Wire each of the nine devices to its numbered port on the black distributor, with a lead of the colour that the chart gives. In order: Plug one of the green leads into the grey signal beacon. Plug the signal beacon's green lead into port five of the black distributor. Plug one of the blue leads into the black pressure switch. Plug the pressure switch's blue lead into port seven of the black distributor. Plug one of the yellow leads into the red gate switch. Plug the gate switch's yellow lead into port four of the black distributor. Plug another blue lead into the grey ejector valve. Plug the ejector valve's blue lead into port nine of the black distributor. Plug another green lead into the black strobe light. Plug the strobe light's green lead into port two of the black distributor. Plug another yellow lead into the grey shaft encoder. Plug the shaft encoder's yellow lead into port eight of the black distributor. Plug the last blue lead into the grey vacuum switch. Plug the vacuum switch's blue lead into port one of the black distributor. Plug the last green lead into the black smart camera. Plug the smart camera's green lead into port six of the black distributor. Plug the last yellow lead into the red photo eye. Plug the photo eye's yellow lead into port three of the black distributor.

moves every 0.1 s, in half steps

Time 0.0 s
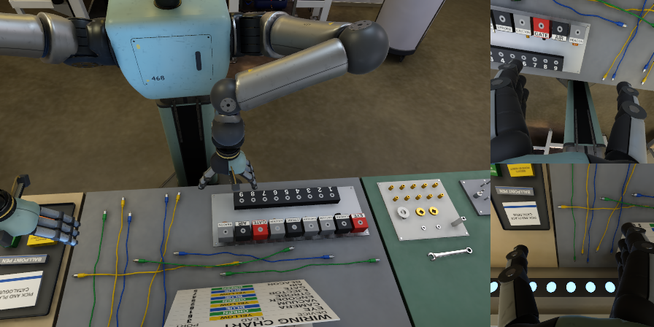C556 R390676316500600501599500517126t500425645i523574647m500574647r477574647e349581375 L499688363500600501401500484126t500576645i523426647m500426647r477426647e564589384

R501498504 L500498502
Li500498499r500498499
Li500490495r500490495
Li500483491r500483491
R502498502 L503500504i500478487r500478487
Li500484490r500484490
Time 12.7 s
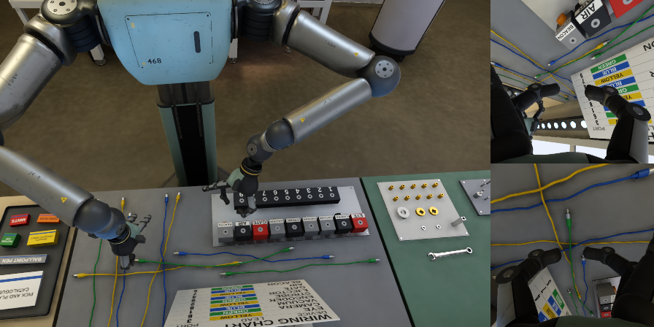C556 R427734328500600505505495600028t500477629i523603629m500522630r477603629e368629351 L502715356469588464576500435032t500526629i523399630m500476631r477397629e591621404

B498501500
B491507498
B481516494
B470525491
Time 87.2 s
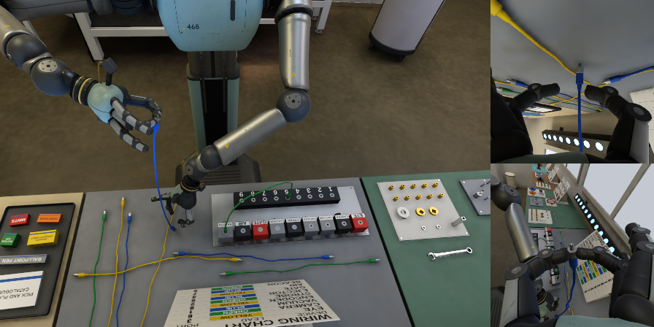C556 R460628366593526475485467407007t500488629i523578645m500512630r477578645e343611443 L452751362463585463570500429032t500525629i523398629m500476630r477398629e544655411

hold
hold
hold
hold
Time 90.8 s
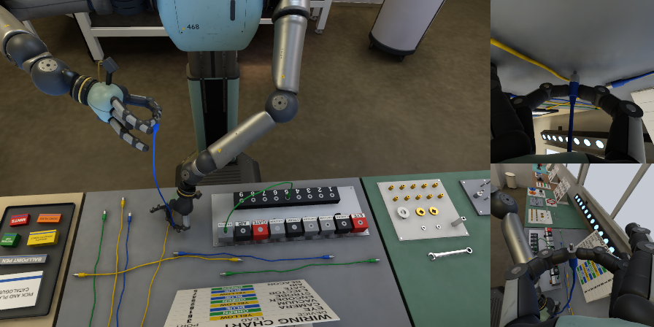C556 R460627366593526475485467407007t500488629i523578645m500512630r477578645e343611443 L450758358466582454571490430007t500515628i523402633m500490630r477404635e538659413

Lt500484489i500506505r500507505
Lt500484489i500506505m500526481r500507504
Li500506505r500507504
Li500508506r500507504
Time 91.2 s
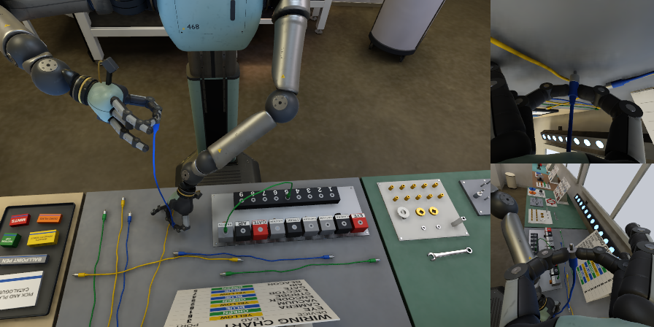C556 R460627366593526475485467407007t500488629i523578645m500512630r477578645e343611443 L450758358466582454571491430007t500515629i523403634m500490630r477413640e538659413

R500486500500498498500 L502478500500502500500r500507504
R496464499499492496500 L503438495500508500500i500507505r500507503
R494448499499488496500 L502408491500510500500
R494444499499488496500 L502398491502510500500e529444470
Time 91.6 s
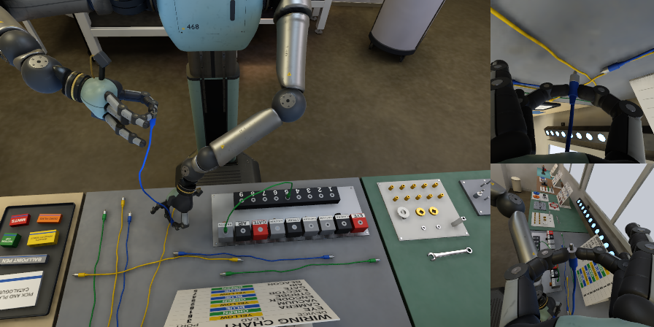C556 R459621365595524480489467406007t500488629i523578645m500512630r477578645e343610442 L450747356464582456568491427007t500515629i523411640m500490630r477421644e543653409

R492440500499488494500 L501394494504510501500e523442471
R492442500499488494500 L501398494504510501500i500501501r500501501e520444476
R492442500499488494500 L501398494504510499500
R491444498501488496500 L501396494504512499500
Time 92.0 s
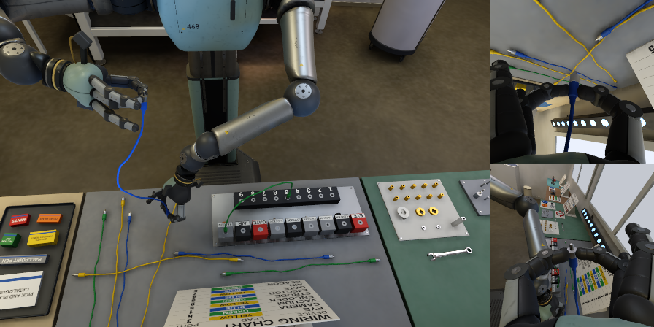C556 R457608364597520489496467406007t500488629i523578645m500512630r477578645e344608440 L450725354461583461562493422007t500515629i523411640m500490630r477422645e548641404

R493446497501488496500 L503398493502512502500i500500499
R500446498499488494500e514486477 L502398491502510502500
R506452499499490494500 L507402493504510501500
R512456500499490496500 L514408491504510499500
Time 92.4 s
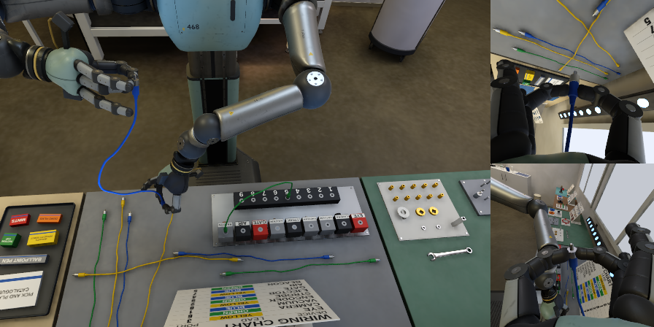C556 R456597363599516497502467406007t500488629i523578645m500512630r477578645e346606435 L451703352457584466556495417007t500515629i523416643m500490630r477422645e552629401

R518462498500492498500 L531422490504510499500
R526464499500494498500 L547438489504512501500
R534468497499494496500 L566452485504512501500
R540474498 L584464481504510499500e557470509
